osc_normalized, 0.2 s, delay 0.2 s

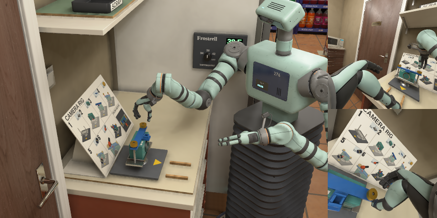R 600 -234 192, 0 1 -100, 33 -94 -1, 40, tips 10 13 104, 19 66 105, 3 65 105. L 434 89 183, 26 -86 -45, -95 -16 -25, 81, tips 13 10 103, 18 -89 104, 3 -89 105. Base. Camera 1340 871 952, -54 -70 -48, -79 61 -1

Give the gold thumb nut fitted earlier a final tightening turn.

[-0.001, 0.004, 0.006, 0.000, 0.000, 0.000, -0.03, 0.000, 0.000, 0.000, 0.000, 0.000, 0.000, 0.000, -0.002, 0.007, 0.000, 0.000, 0.000, 0.000, 0.000, 0.000, -1.00, 0.000, 0.000, 0.000, 0.000, 0.000, 0.000, 0.000, 0.000, 0.000, 0.000, 0.000, 0.000]
